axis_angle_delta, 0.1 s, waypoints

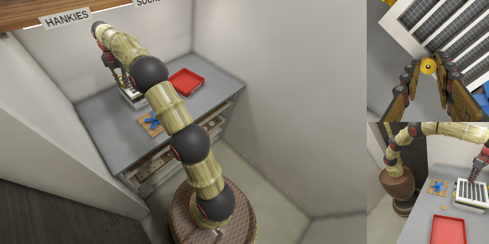R 792 -46 944, 0 0 -100, -64 -77 0, 25. Base. Camera 36 143 1512, 45 -39 -80, -65 -76 0

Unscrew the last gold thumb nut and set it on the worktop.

position: 0.0 0.0 0.0; rotation: 0.00 0.00 1.00 18.0; gripper: 1.6
base: -0.1 0.0 0.0
